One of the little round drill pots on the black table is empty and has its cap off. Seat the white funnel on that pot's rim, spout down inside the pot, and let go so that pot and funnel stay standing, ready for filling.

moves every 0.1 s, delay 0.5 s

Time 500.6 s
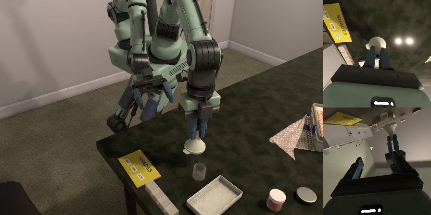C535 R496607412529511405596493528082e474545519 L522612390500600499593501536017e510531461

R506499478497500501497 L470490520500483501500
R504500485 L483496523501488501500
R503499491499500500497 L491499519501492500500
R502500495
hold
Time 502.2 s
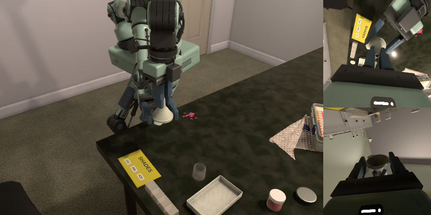C535 R501606395526500403597500526066e475564513 L500596397499600500569500572017e504521470

hold
L500500500
R500500500500500500497
hold
hold
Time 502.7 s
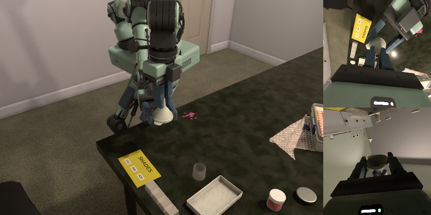C535 R500606395526500403597500526059e475564513 L500596397499600500569500572017e504521470

L500500500499500500517
hold
hold
hold
L500498500500500500540
L500488500
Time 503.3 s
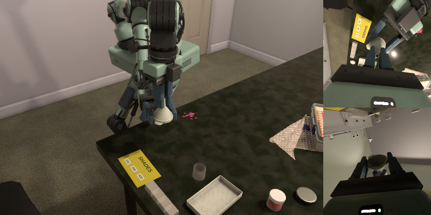C535 R501606395526500403597500526056e475564513 L500596397499600500569500572017e504521470

R500500500501500498500 L500477500500499500500
R500500500504500488500 L500473499500494499500
R500500500507500474500e490498497 L500477499500487499500
R499500500512500457500 L500486499500482498500
R500500500515500445500 L499493500499480498500
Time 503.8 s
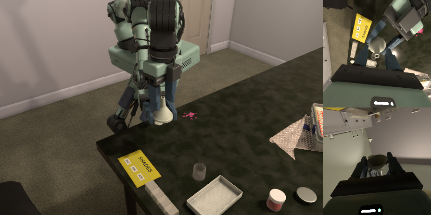C535 R501606395526500403597500526056e475564513 L500596398499600500569501572064e505521471

R500499500517500438500 L499498500499480497500
R500500500517500436500 L499500500499480497500
R500499500517500435500 L500500500499480497500
R500499499517500435500e470509493 L500500500499480497500
R500499500517500435500 L500500500499480497500
